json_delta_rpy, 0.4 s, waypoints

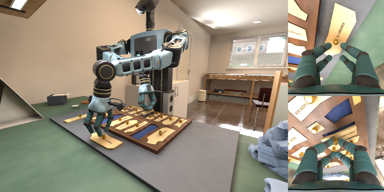R 307 174 70, 16 28 -95, -87 48 0, 7, tips 18 -12 131, 19 11 131, -19 5 129, -19 -6 129. L 611 166 60, 6 -16 -99, 94 34 0, 20, tips 19 18 131, 19 -18 131, -19 -18 131, -19 18 131. Base. Camera 866 580 281, -77 -60 -20, -62 79 0

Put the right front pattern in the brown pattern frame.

{"right": {"position": {"x": 0.0, "y": 0.0, "z": -6.9}, "rotation": {"roll": 0.3, "pitch": -0.1, "yaw": 0.0}, "grip": 0.00, "thumb": {"thumb_x": 0.0, "thumb_y": 9.8, "thumb_z": -3.9}, "index": {"index_x": 0.0, "index_y": -15.7, "index_z": -7.2}, "middle": {"middle_x": 0.0, "middle_y": -11.0, "middle_z": -5.2}, "ring": {"ring_x": 0.0, "ring_y": 11.0, "ring_z": -5.2}}, "left": {"position": {"x": -0.3, "y": 0.0, "z": 0.0}, "thumb": {"thumb_x": 0.0, "thumb_y": -0.2, "thumb_z": 0.1}, "index": {"index_x": 0.0, "index_y": 0.3, "index_z": 0.4}, "middle": {"middle_x": 0.0, "middle_y": 0.2, "middle_z": -0.2}, "ring": {"ring_x": 0.0, "ring_y": -0.4, "ring_z": 0.1}}, "base": {"forward": -0.1, "left": 0.1, "turn_left": 0.0}}
